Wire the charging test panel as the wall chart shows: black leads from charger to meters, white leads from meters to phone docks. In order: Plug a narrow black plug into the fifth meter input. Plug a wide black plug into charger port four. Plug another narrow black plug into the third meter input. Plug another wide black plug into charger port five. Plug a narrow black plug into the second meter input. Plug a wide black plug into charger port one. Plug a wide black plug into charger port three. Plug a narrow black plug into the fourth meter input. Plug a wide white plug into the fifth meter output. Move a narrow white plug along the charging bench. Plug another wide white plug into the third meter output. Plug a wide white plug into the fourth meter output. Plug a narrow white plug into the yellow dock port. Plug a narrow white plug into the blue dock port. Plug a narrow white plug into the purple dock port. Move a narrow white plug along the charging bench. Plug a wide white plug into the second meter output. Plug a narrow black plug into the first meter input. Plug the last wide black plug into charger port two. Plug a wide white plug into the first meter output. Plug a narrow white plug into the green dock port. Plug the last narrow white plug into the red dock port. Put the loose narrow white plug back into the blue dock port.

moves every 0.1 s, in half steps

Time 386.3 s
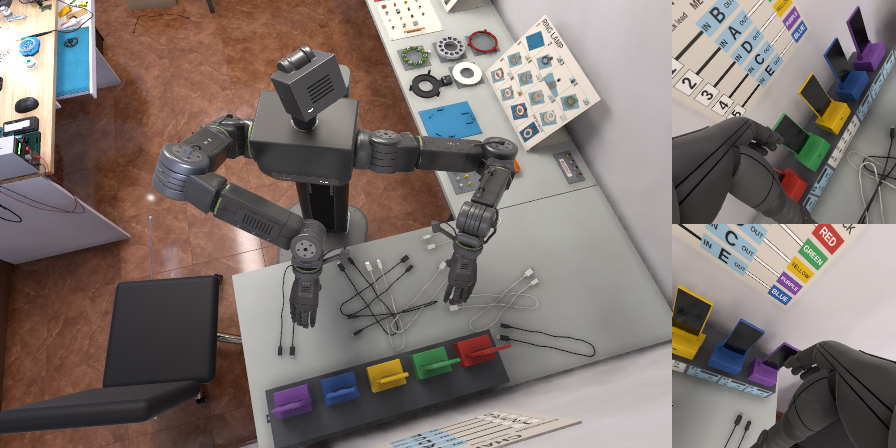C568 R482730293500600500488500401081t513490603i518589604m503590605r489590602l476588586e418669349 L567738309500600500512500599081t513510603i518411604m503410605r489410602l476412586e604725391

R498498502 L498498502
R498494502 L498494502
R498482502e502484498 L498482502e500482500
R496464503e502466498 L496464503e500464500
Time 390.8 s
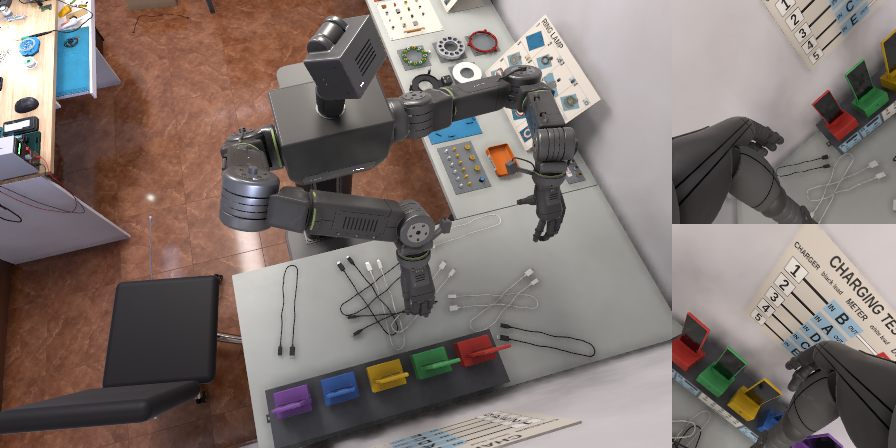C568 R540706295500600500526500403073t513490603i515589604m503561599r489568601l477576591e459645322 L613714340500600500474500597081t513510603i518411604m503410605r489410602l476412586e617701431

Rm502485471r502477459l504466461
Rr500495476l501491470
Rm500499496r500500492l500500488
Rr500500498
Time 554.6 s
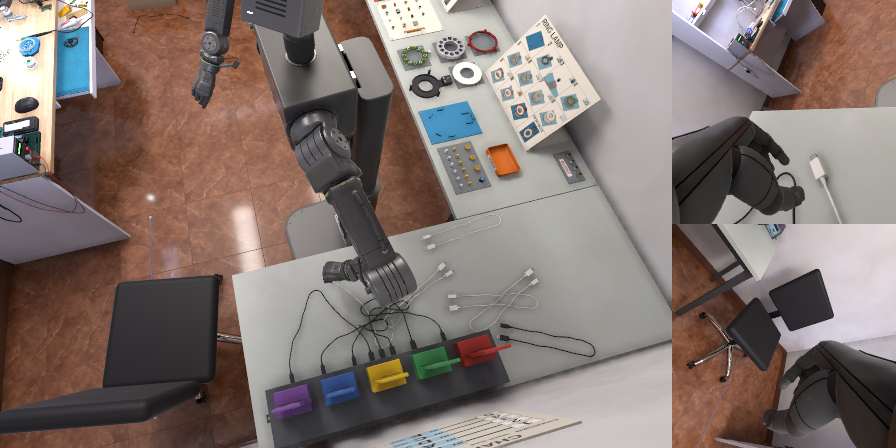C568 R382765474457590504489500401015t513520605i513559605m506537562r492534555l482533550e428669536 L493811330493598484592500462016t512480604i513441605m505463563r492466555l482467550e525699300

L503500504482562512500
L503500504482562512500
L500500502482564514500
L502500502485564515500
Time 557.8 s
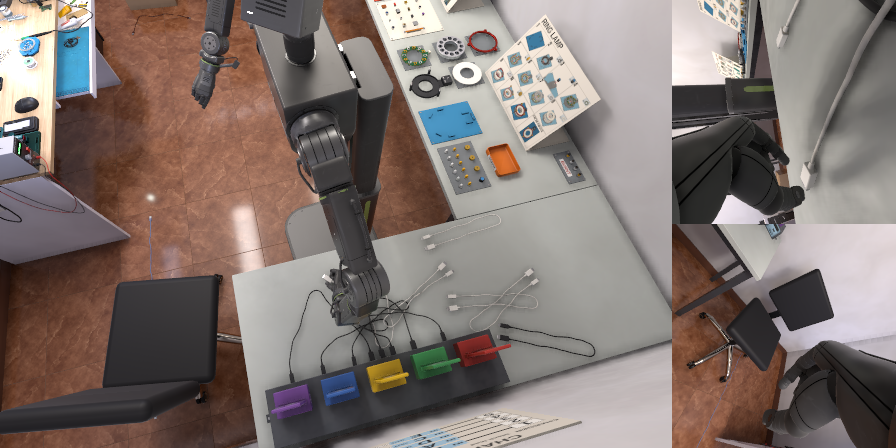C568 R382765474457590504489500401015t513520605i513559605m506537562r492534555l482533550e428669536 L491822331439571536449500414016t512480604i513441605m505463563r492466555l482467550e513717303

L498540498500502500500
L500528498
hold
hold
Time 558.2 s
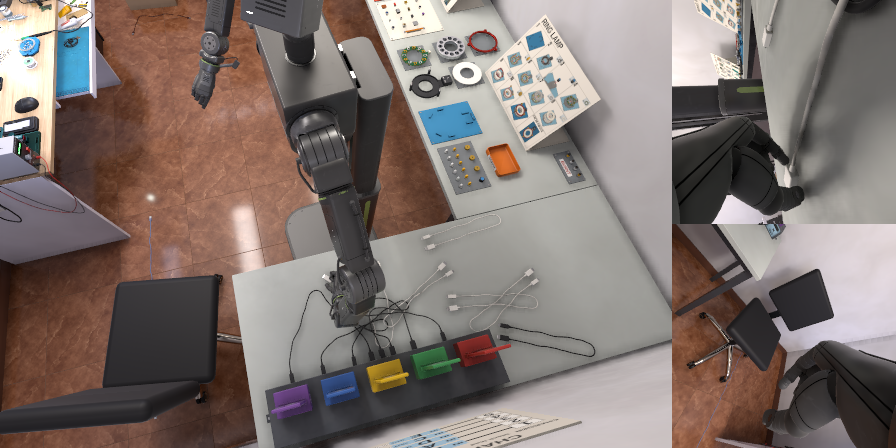C568 R382765474457590504489500401015t513520605i513559605m506537562r492534555l482533550e428669536 L491828331440571536449500414016t512480604i512441605m505463563r492466555l482467550e511722306

Lt501500500
hold
Lt501497500i500503500
Lt501495500i500505500
L500498500
Lt501495500i501506500
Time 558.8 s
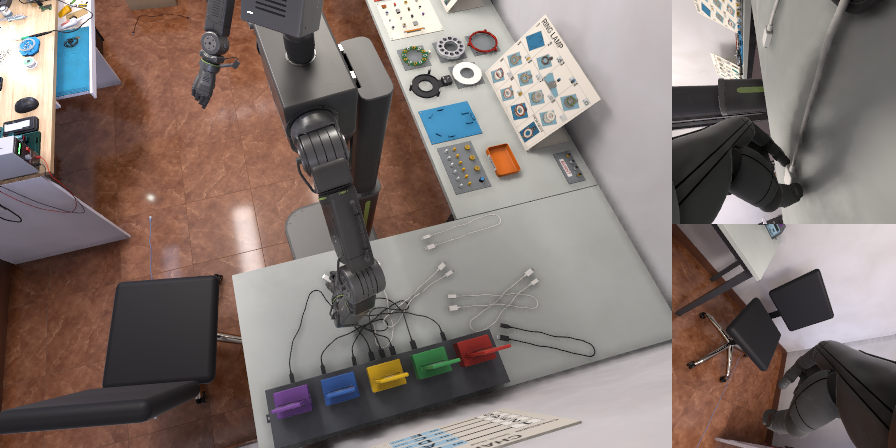C568 R382765474457590504489500401015t513520605i513559605m506537562r492534555l482533550e428669536 L491828331440571536449500414010t512476604i512444606m505463563r492466555l482467550e511722306

Lt501496500i501507500
L502500500t501496500i501506500
Lt500496500i501507500
Lt501498499i501505498
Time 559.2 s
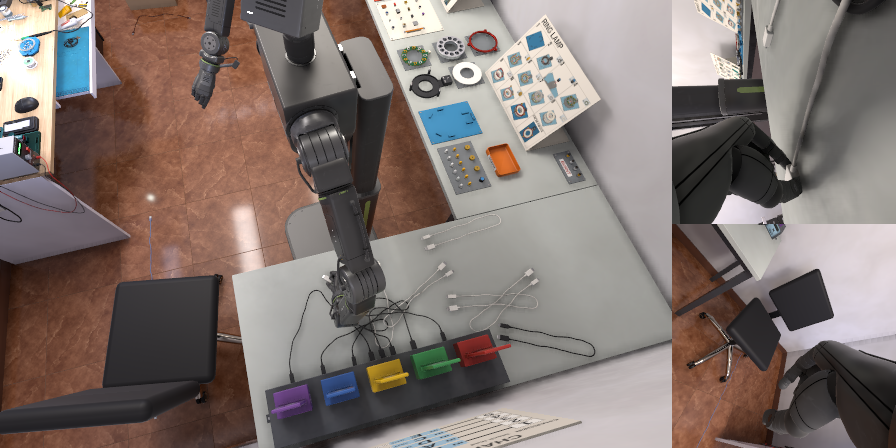C568 R382765474457590504489500401015t513520605i513559605m506537562r492534555l482533550e428669536 L491827331440571536449500414006t512474605i513447607m505463563r492466555l482467550e511722306

Lt501492497i502510496m500500498r500500499l500500499
Lt501487495i502514494m500500497r500500497l501500498
Lt501487496i502512496
L500500500t501492498i501507498m500500497l501500498
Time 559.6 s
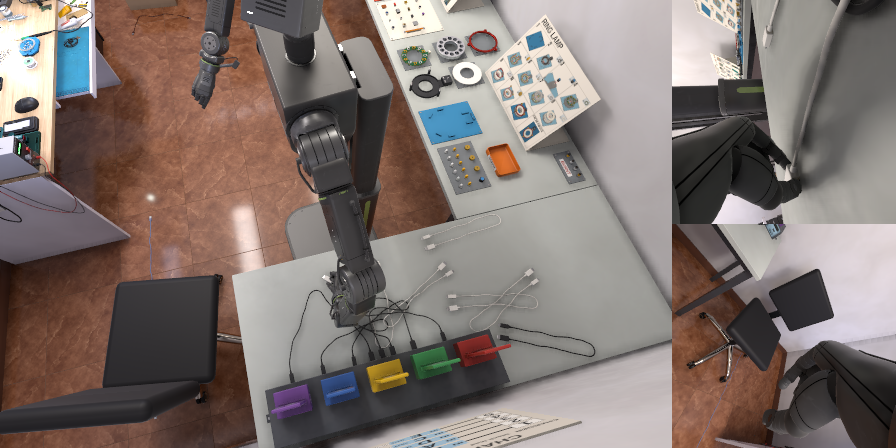C568 R382765474457590504489500401015t513520605i513559605m506537562r492534555l482533550e428669536 L491828331440571536449500414005t512474604i513449605m505463560r492466553l483467548e511722306

Lt501494499i501506499m500500497r500500498l500500498
Lr500500498l500500498
L500496500m500500497r500500498l500500498
L495476497t501492498i501507498r500500498
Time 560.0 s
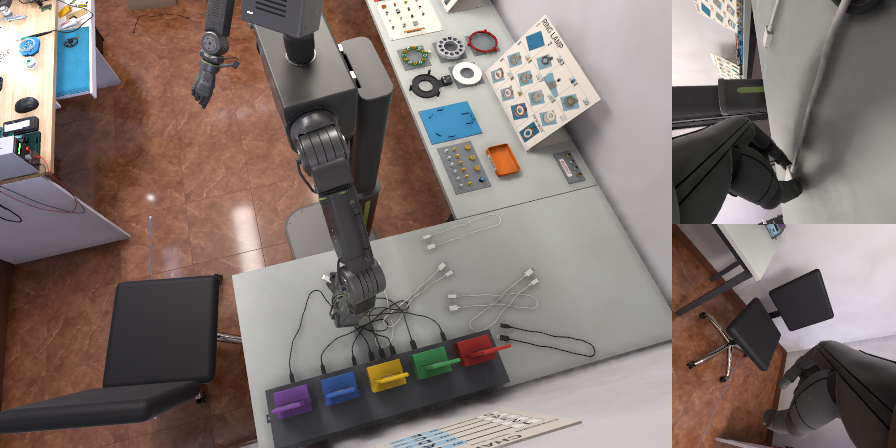C568 R382765474457590504489500401015t513520605i513559605m506537562r492534555l482533550e428669536 L491827331440571536449500414006t513474604i513449606m505463557r492466551l482467546e511722306

L486454492500498500500t501493498i501506498m500500498l500499498
L475446487500480500500m500500498r500499499l500499499
L464454483500460502500t501492498i501507498
L450468473502442502500t500491497i501509497r499499499l500499499
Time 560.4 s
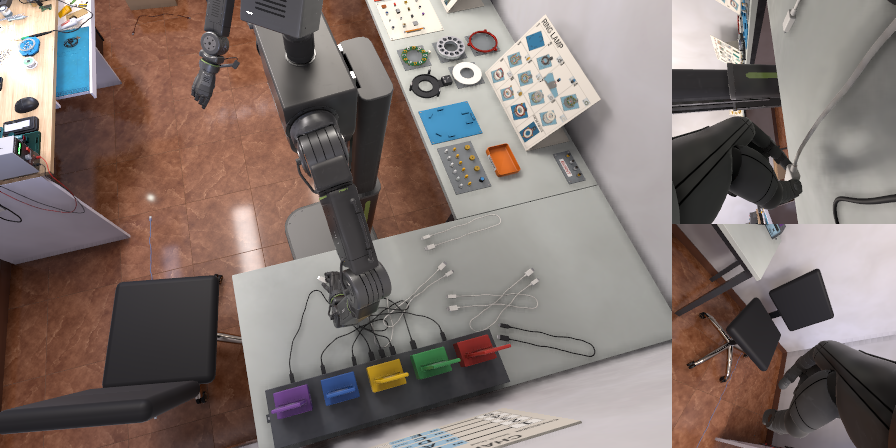C568 R382765474457590504489500401015t513520605i513559605m506537562r492534555l482533550e428669536 L486819328435571527461500408006t513474604i513448606m505463555r492466549l482466545e513714301

L440480463500434502500t501489497i502511497m500499499r499499498
L439488451500430500500t501488496i502512496m500499499
L445492446500428500500t501487496i502513495l500499499
L452494442500428502500t502486496i502514495m500500499r500499499
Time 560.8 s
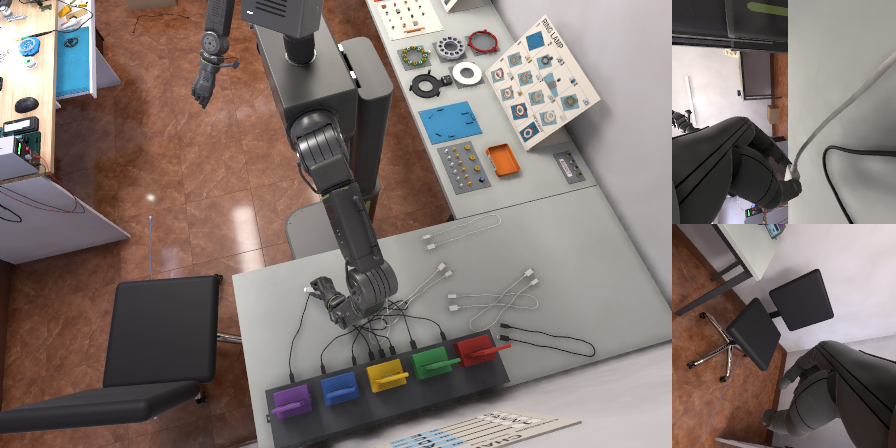C568 R382765474457590504489500401015t513520605i513559605m506537562r492534555l482533550e428669536 L476817319430571500500500400006t512474604i513449605m505462554r491465548l482465543e517712301

L456496441500428502500
L457496437498428502500i502513495e516500507
L458496433498428500500
L460494430498428500500
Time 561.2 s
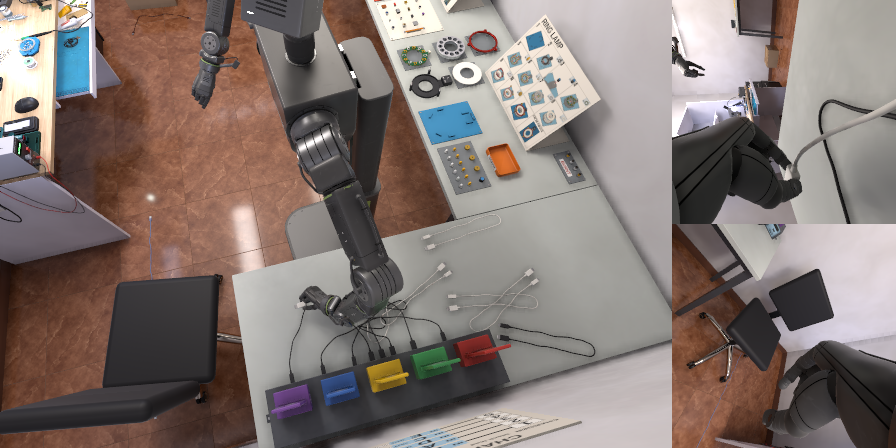C568 R382765474457590504489500401015t513520605i513559605m506537562r492534555l482533550e428669536 L468816307436571471541500409006t513474604i513449605m505462553r491464547l482465543e519711302

L460494428500428500500
L460494428500428502500
L457494427498428500500
L458496429498428500500
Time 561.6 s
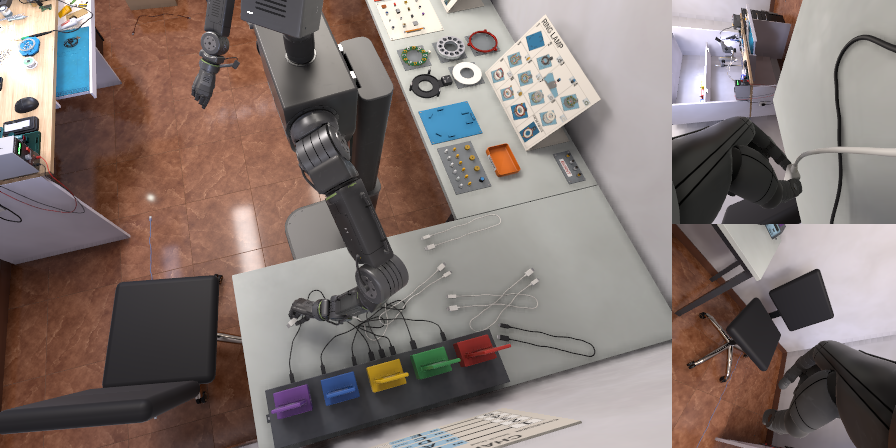C568 R382765474457590504489500401015t513520605i513559605m506537562r492534555l482533550e428669536 L461815294453571448574500433006t513474604i513449605m505462553r491464547l482465543e522713305

L457494427498428500500
L457496427500428500500e526550552
L457494425498428500500e523564565
L457494425498430502500e504568560
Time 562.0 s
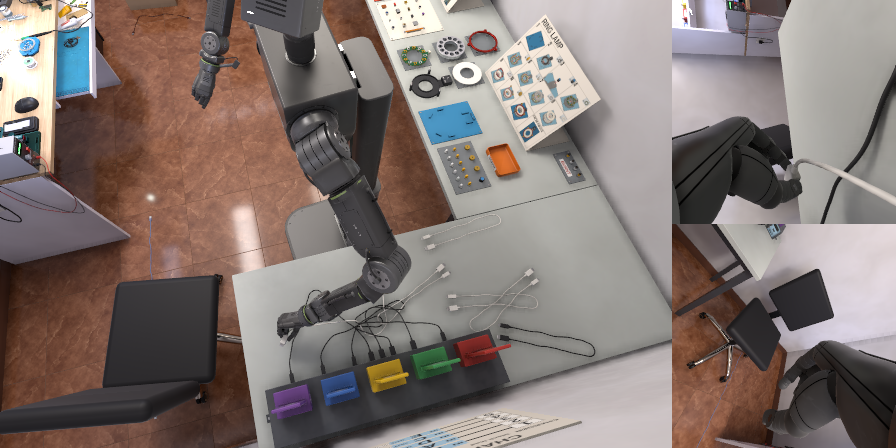C568 R382765474457590504489500401015t513520605i513559605m506537562r492534555l482533550e428669536 L455814283475571434593500464006t513474605i513450605m505462553r491464547l482465543e527720312

L457494427500430502500
L463498428500432500500
L470506428500436498500
L485516432500448498500
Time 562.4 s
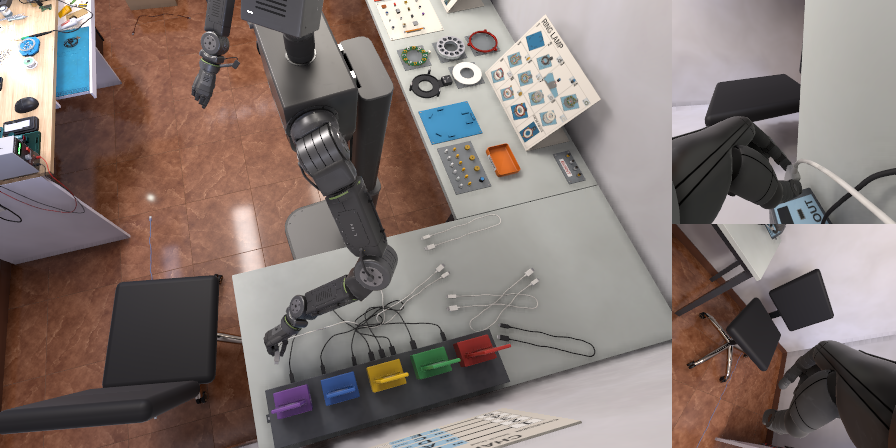C568 R382765474457590504489500401015t513520605i513559605m506537562r492534555l482533550e428669536 L449814268504571430600501507006t512474605i513450605m505462553r491464547l482465543e521728316

L494522436500462498500
L505526440500474500500
L510526447500480500500t502485494i502511496
L509520464
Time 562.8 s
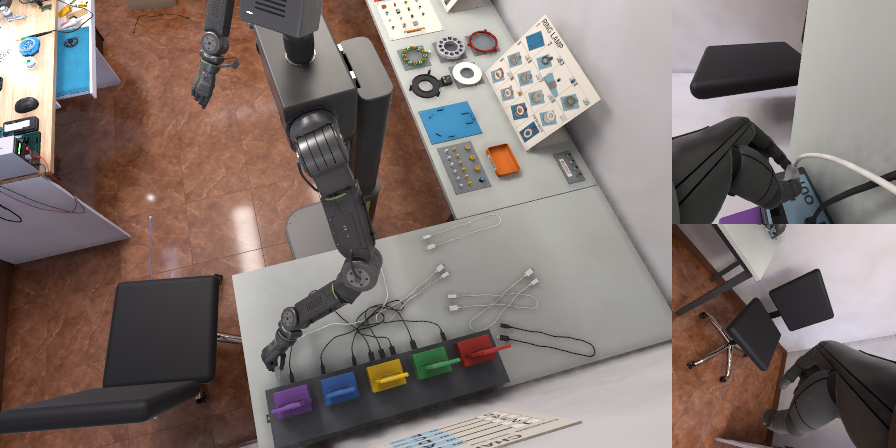C568 R382765474457590504489500401015t513520605i513559605m506537562r492534555l482533550e428669536 L449818259515571431598500522006t512474604i513450605m505462553r491464547l482465543e513733316

hold
Lt502488497i502511497
Lt502493498i501507498
Lt501495499i500506499m500500501l500501500
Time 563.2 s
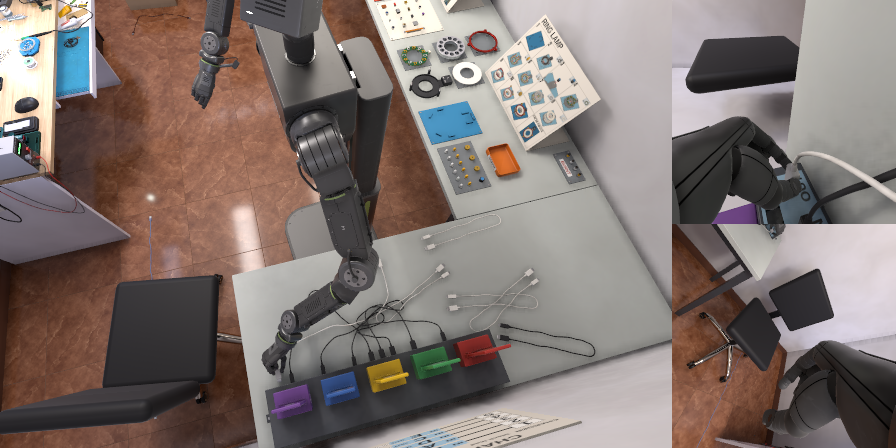C568 R382765474457590504489500401015t513520605i513559605m506537562r492534555l482533550e428669536 L450820257517571432597500524006t513473604i514448606m505462553r491464547l482465543e511734317

L502498500r500500501l500501501
L503498493496496503500
L502500487493494505500m500501501
L502500489
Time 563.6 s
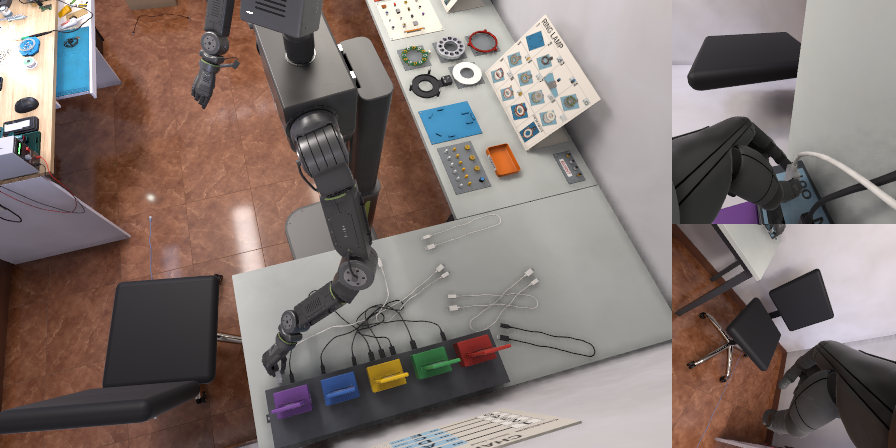C568 R382765474457590504489500401015t513520605i513559605m506537562r492534555l482533550e428669536 L450820256517570430596503526006t513474604i513448606m505463554r491464548l481465544e511735317

L501500494497498505500
L501500496
L500502492
L500502490
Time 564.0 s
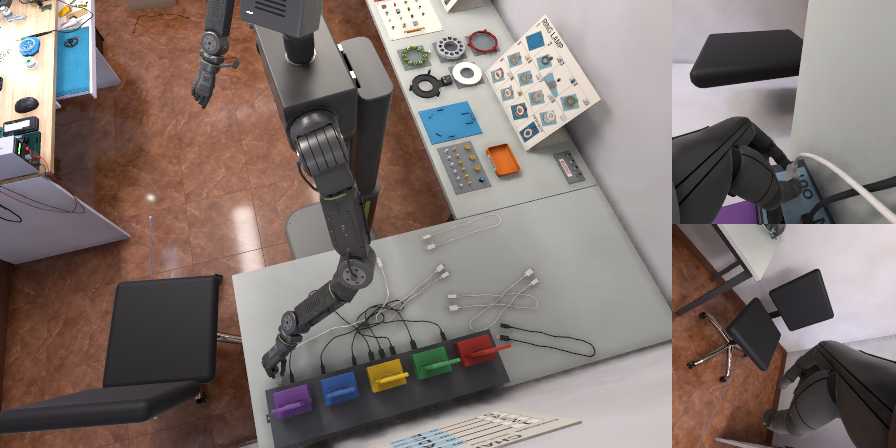C568 R382765474457590504489500401015t513520605i513559605m506537562r492534555l482533550e428669536 L450820254516569430596504527006t513474604i513448606m505463554r491464548l481465544e510736318

L500502488
L502500489
L502498491
L505498493t500493498i501507498r500501501
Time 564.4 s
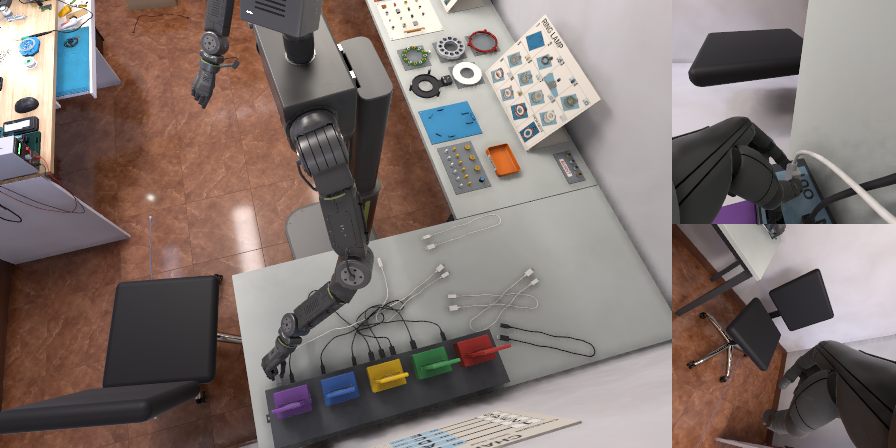C568 R382765474457590504489500401015t513520605i513559605m506537562r492534555l482533550e428669536 L450820253516570430596504526006t514474604i513448606m505463554r491464548l481465544e508736318

Lt499492498i501508497
Lt500490497i502510496m500499499r500500499
Lt500489497i502511496l501500499
Lt499488496i502512496
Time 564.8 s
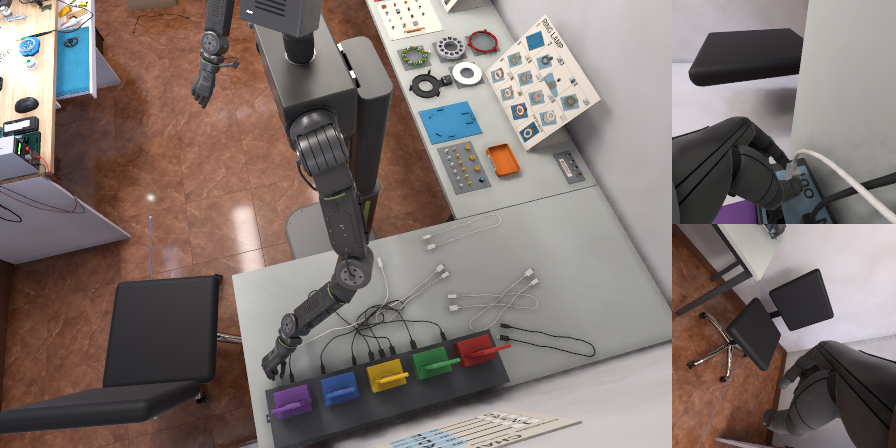C568 R382765474457590504489500401015t513520605i513559605m506537562r492534555l482533550e428669536 L450820253516570430596504527005t514473604i513449605m505462554r491464548l482466544e508736318

Lt499486496i502513496m500500499r500499499l500499499
L504500499
L505498503t499487496
L505498507i502514495
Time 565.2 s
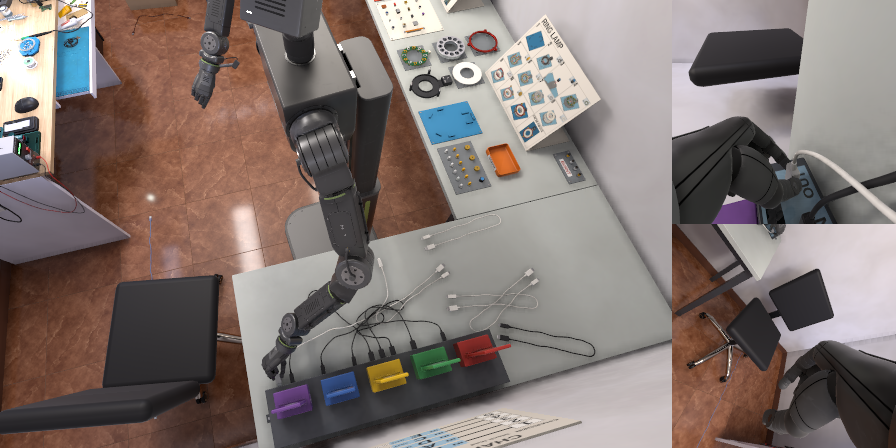C568 R382765474457590504489500401015t513520605i513559605m506537562r492534555l482533550e428669536 L450820253516569430596504527005t513472604i513448606m506462553r492464547l481465543e509736318

L504496509
L504496511t500490497i501513496
L502496512t501494498i501508497e509502506
Lt501495498i501506498m500500501
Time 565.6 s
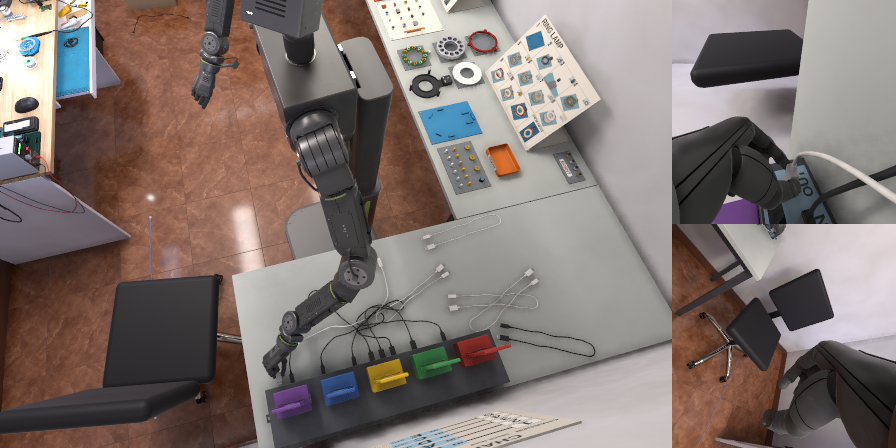C568 R382765474457590504489500401015t513520605i513559605m506537562r492534555l482533550e427669536 L450819255517569430596504527006t512474604i513449605m506462553r492464547l481465543e510735318

L501498506r500501501l501501501
Lm500500502
hold
L502500500
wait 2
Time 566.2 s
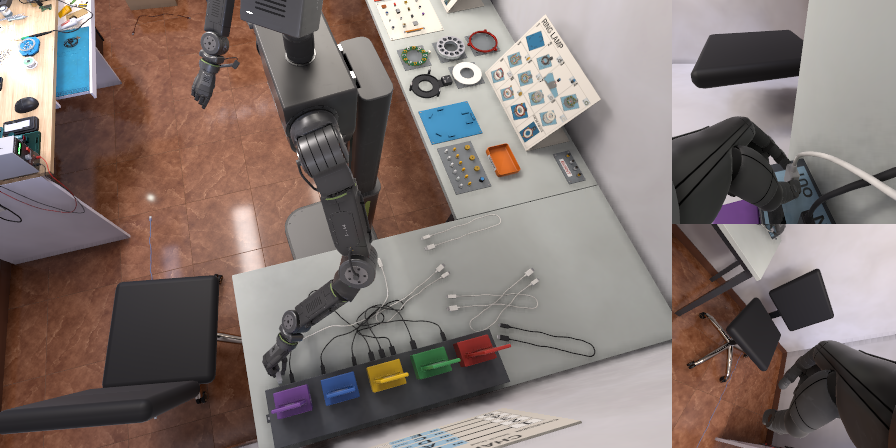C568 R382765474457590504489500401015t513520605i513559605m506537562r492534555l482533550e428669536 L450819255516569430596504527006t512474604i513448605m506462555r492465548l482466544e511736319

hold
L498500498
L496502499500498502500
hold
L498502498
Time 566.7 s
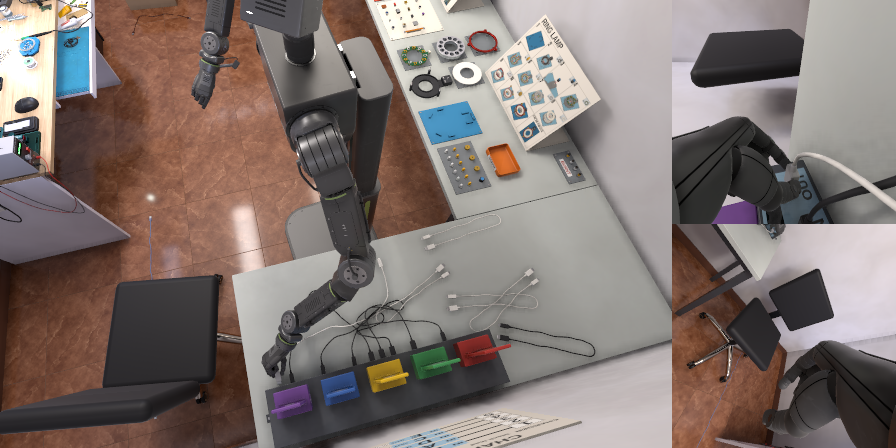C568 R382765474457590504489500401015t513520605i513559605m506537562r492534555l482533550e428669536 L450820255517570430596505527006t512474604i513448605m506462555r492465548l482466544e510736319

L501500496
L500502492
L500502490
L500502488
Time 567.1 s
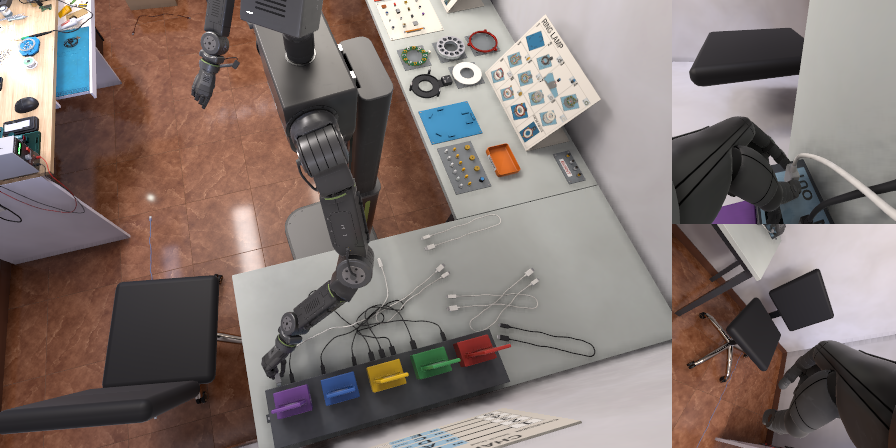C568 R382765474457590504489500401015t513520605i513559605m506537562r492534555l482533550e428669536 L449820254517570430596505527006t512474604i513448605m506462555r492465548l482466544e509737319

L502500489
L502498491t502493499r500500501l500500501
L503498493
Lt501492498i500507498
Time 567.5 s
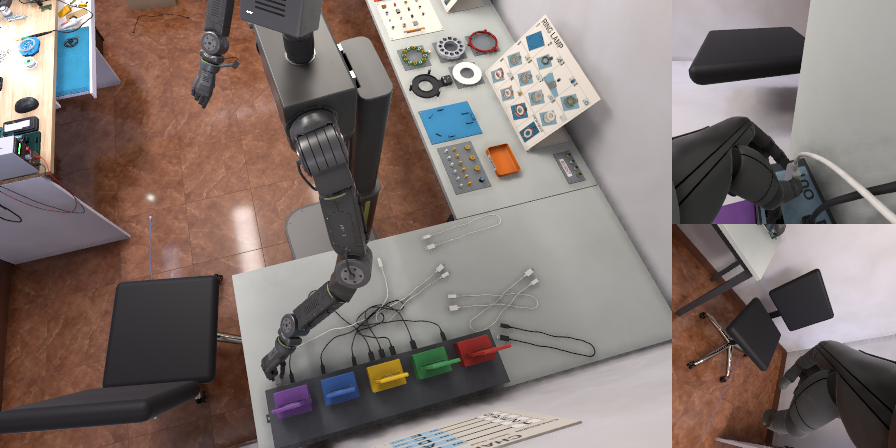C568 R382765474457590504489500401015t513520605i513559605m506537562r492534555l482533550e428669536 L449820253517570430596505527006t514474604i513449605m506462555r492465549l482466545e508737319

Lt501490497i501508498m500500499r500500499l500500499
Lt500489497i501510498r500499498
Lt500488496i502511496
Lt500484494i503517494
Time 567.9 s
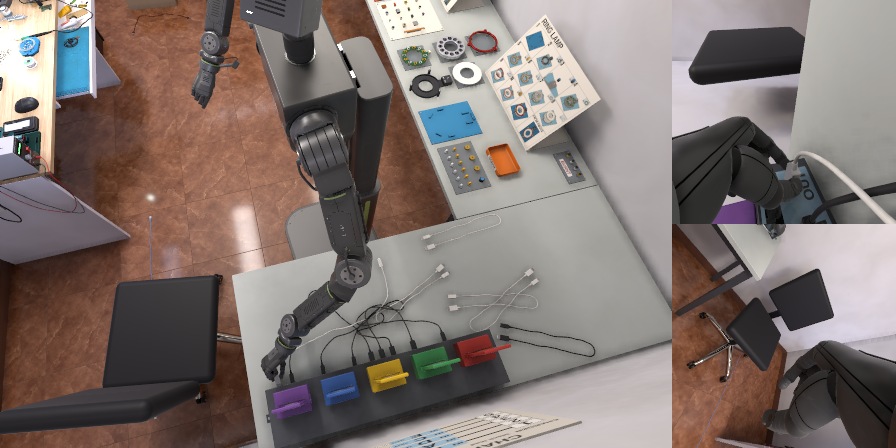C568 R382765474457590504489500401015t513520605i513559605m506537562r492534555l482533550e428669536 L449820253516570430596505527005t514473604i513449605m506463554r492464547l482466543e508737319

L506498497t502473487i505527486
Lt504465481i507534480
Ll500499500
L504498497i507534479m500500499
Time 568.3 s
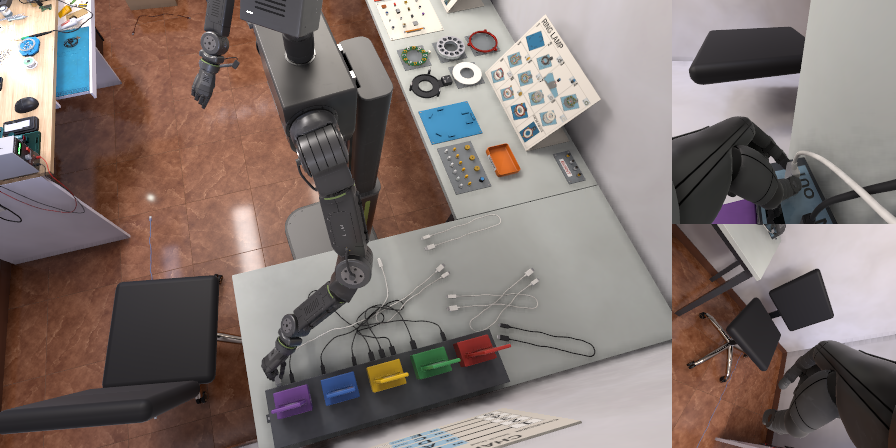C568 R382765474457590504489500401015t513520605i513559605m506537562r492534555l482533550e428669536 L450820253516570430596505527004t514472604i513449605m506463554r492464547l481465543e508737319

L505498495500500498500
L505498493502502498500
L506498491
L506498489502502498500
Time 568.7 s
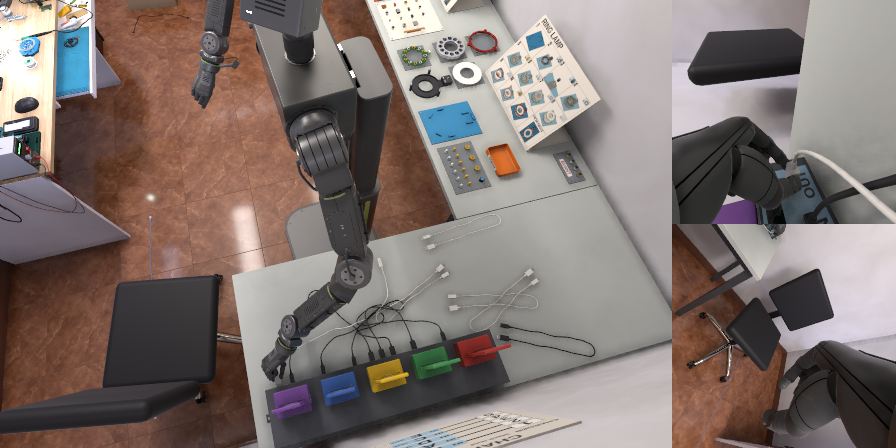C568 R382765474457590504489500401015t513520605i513559605m506537562r492534555l482533550e428669536 L450820252516570431596504526003t514472604i513449605m506463553r492464547l481465543e508736318

L508500486499502496500
L509500484499504496500
L509500484499504496500
L511500482501504496500
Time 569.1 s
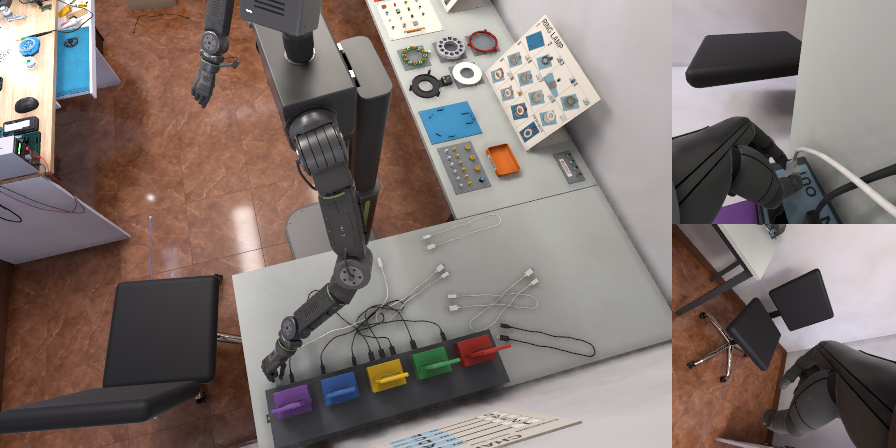C568 R382766474457590504489499401015t513520605i513559605m506537562r492534555l482533550e428669536 L450820252516570430597501524003t516471603i513449605m506463553r492464547l481465543e508735317

L512500479501504496500t501467482l500500499
L512500477501502496500
hold
Lt502468482i508535479
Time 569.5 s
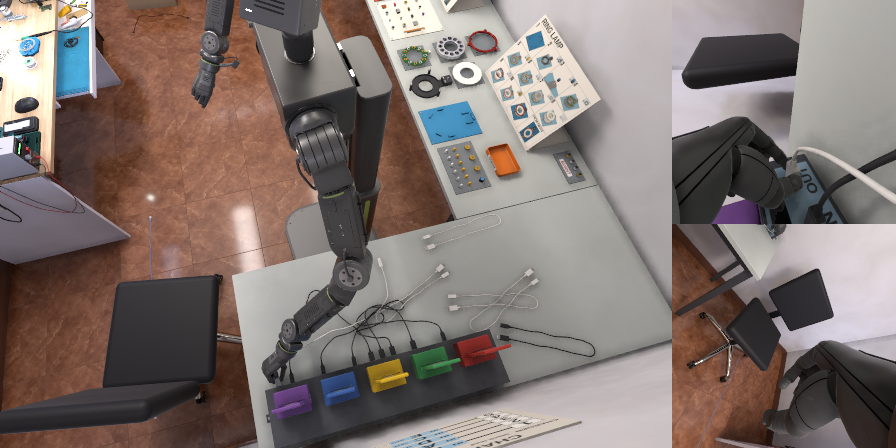C568 R382766475457590504489499401015t513520605i513559605m506537562r492534555l482533550e428669536 L450820250516570431598499522003t516471603i513449605m506463553r492464547l481465542e508734316

hold
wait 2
L507500493
L504500497
L500500502
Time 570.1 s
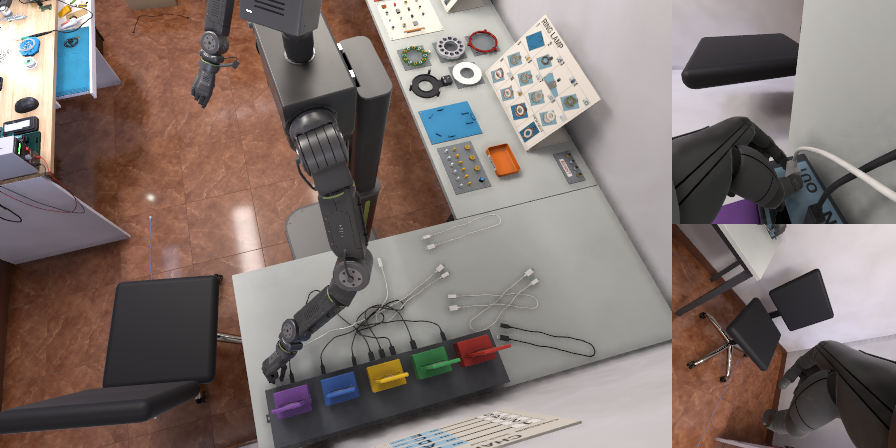C568 R382766474457590504489499401015t513520605i513559605m506537562r492534555l482533550e427669536 L450820251516570431598499522003t516471603i513449605m506463553r492464547l481465542e508734316

L499500506
hold
hold
L501498504t502473487i506529485r500500499
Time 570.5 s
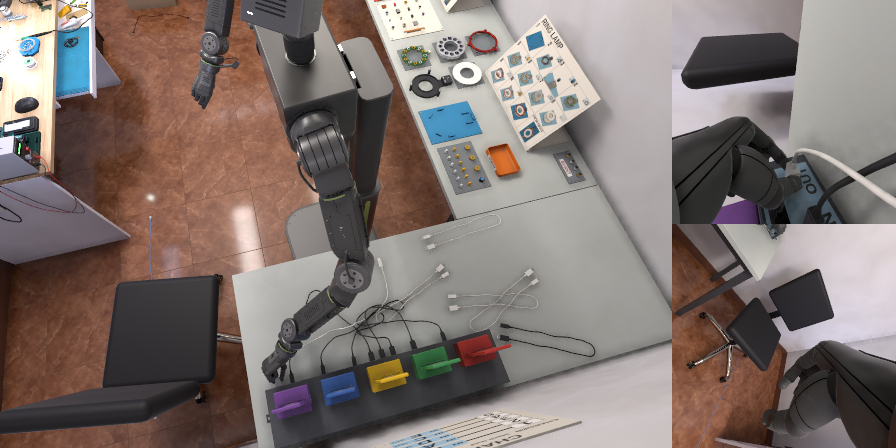C568 R382765474457590504489500401015t513520605i513559605m506537562r492534555l482533550e427669536 L450820251517570431597499523003t515471603i513449605m506463553r492464547l481465542e508734316

Lt501481492i504522490m500499499
Lt500485495i503518493
Lt501487496i503515495
Lt500495499i500505499m500501500
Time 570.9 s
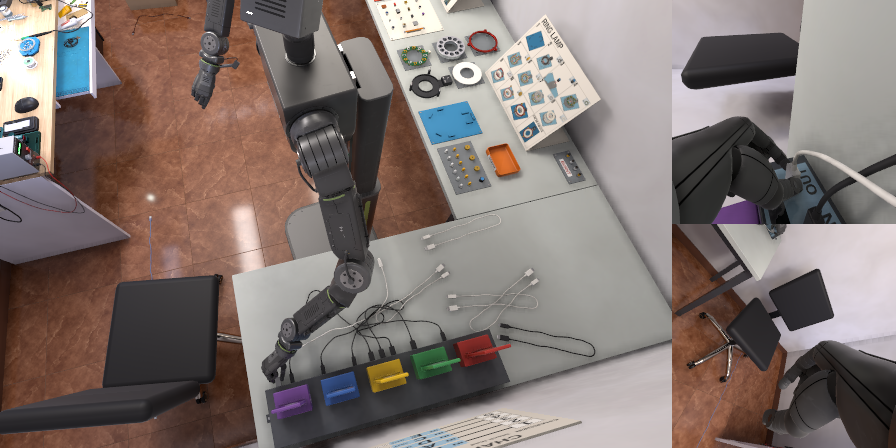C568 R382765474457590504489500401015t513520605i513559605m506537562r492534555l482533550e428669536 L450820251517570431597499523006t514473604i513449605m506462552r492464546l481465542e508734316

Lt501499499i500499500m500501501
Lt501500499i499498500
Lt501500499
Lt501501500i500498500
Lt500505500i500495500m500500501r500500501l500500501
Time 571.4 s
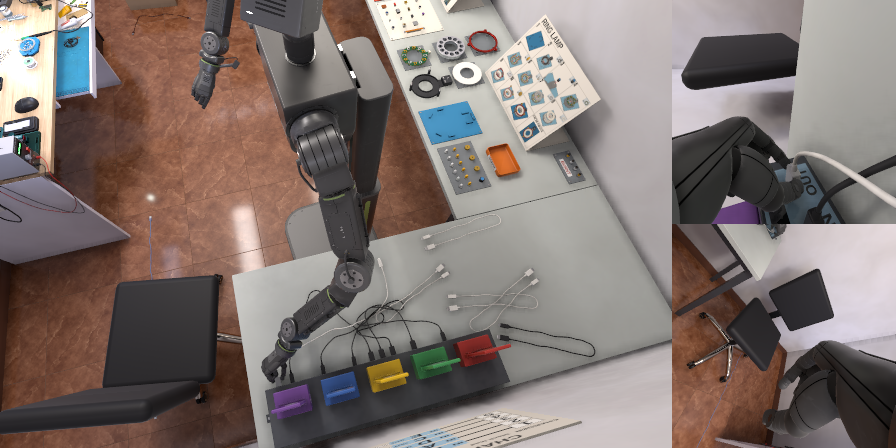C568 R382765474457590504489500401015t513520605i513559605m506537562r492534555l482533550e428669536 L450820251517570431597499523008t515475604i513446606m506463553r492464546l481465542e508734316

Lt499507501i500495500m500502503r500501503l500500503
Lt498505501m500502506r500502506l501503504
Lm500500507r500501504l501501503
Lt499500500m500500505l501502504
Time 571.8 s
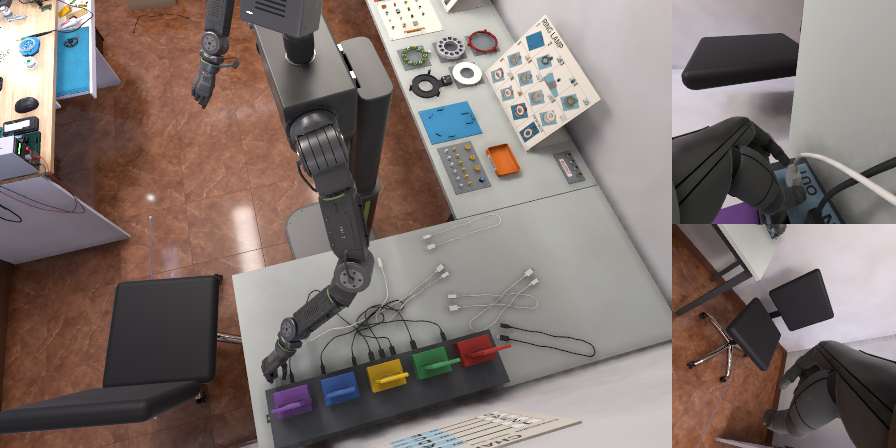C568 R382765474457590504489500401015t513520605i513559605m506537562r492534555l482533550e428669536 L450820251517570431597499523016t513481605i513442606m506465557r492465550l482466545e508734316

Lm500499504r500500502
Ll500501503
Le497494493
Lr500500502e494486481
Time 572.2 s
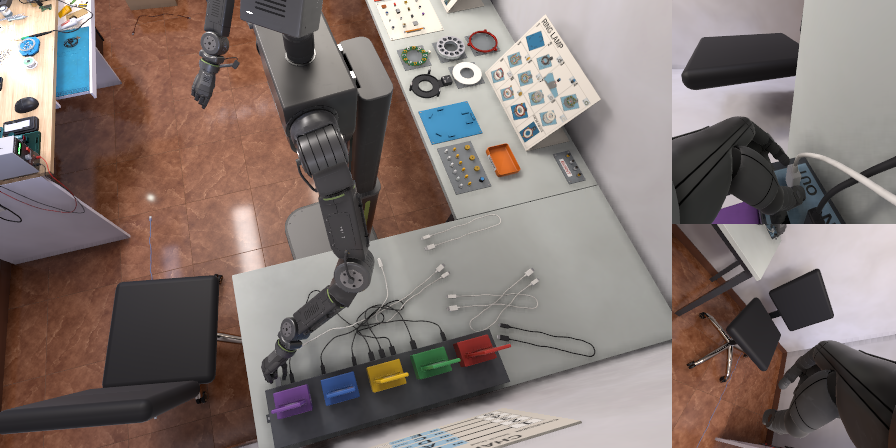C568 R382765474457590504489500401015t513520605i513559605m506537562r492534555l482533550e428669536 L450820252517570431597499523016t513481605i513441606m506464562r492466553l482468549e508734316

Le489478474
L500496502e490474469
L499482516e504468469
L499466535r500501501
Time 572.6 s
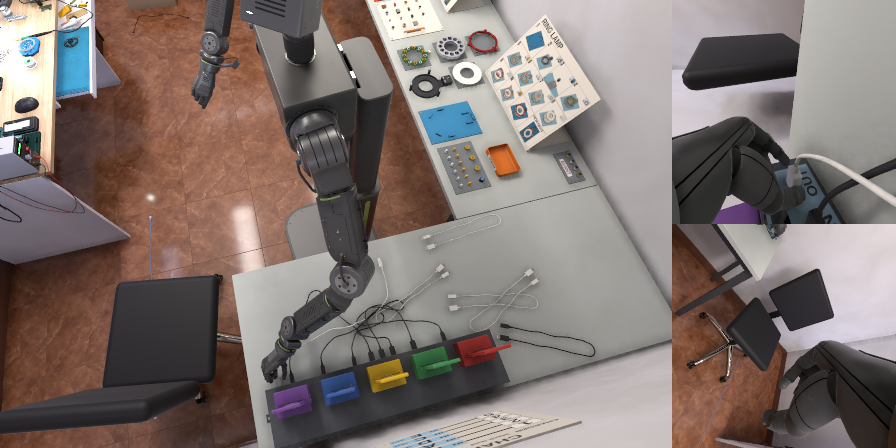C568 R382765474457590504489500401015t513520605i513559605m506537562r492534555l482533550e428669536 L450819252517570431597499523016t513481605i513441606m506464562r492466555l482468549e507730311

L511450555504500501500
L526444570511500502500
L554444579519500504500
L578448585527500505500
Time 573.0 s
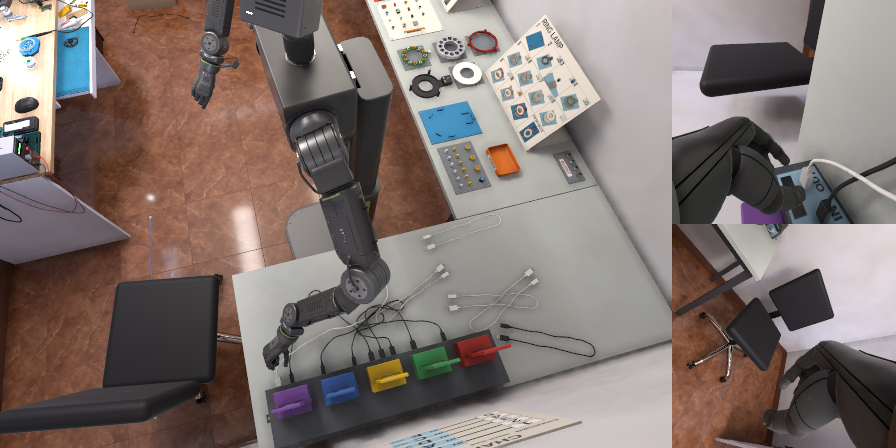C568 R382765474457590504489500401015t513520605i513559605m506537562r492534555l482533550e428669536 L453810263516573434597499523016t513481605i513441606m506464562r492466555l482468549e516719305

L597454589532500508500e542380455
L604460592534500508500
L605470591536498509500
L605476591536498509500
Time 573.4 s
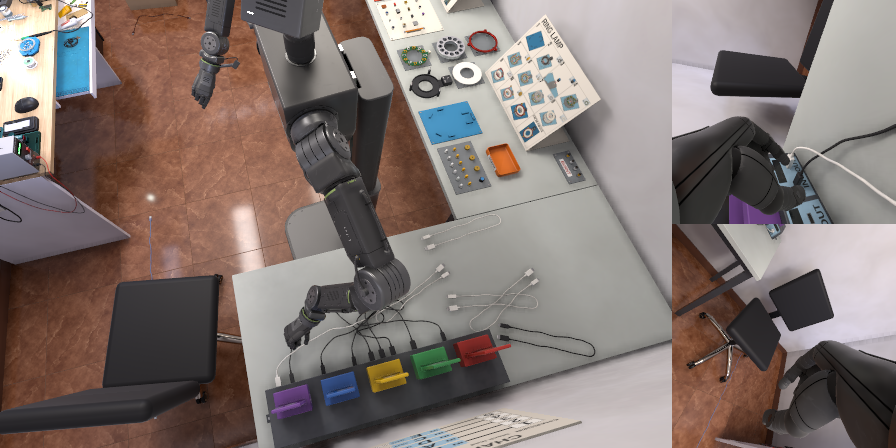C568 R382765474457590504489500401015t513520605i513559605m506537562r492534555l482533550e428669536 L467804276513584447597499522016t513481605i513441606m506464562r492467555l482468549e521699298

L606486593538498509500
L608490593538498509500
L608496593538498509500
L610498593536498509500
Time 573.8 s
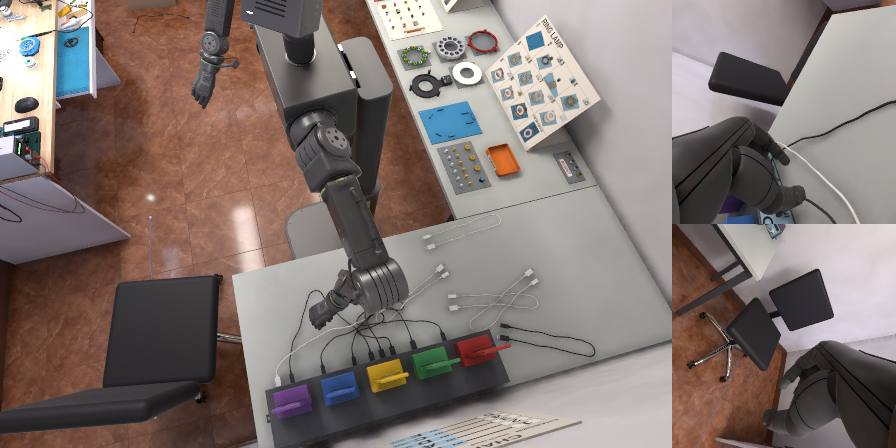C568 R382765474457590504489500401015t513520605i513559605m506537562r492534555l482533550e428669536 L487802295508595469597500524016t513481605i513441606m506464562r492467555l482468549e518689294

L610500593536500509500e505494503
L610500593536500509500e509506506
L607504591536498509500
L607510591536498507500
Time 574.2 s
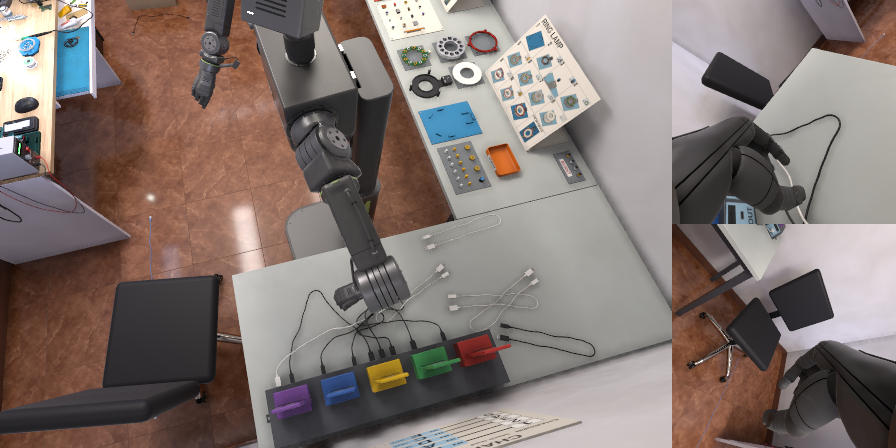C568 R382765474457590504489500401015t513520605i513559605m506537562r492534555l482533550e428669536 L506802311502599489597500524016t513481605i513441606m506464562r492467555l482468549e520689295

L607518591534498506500
L607524591530500506500
L605530591526500507500
L601536588524500506500
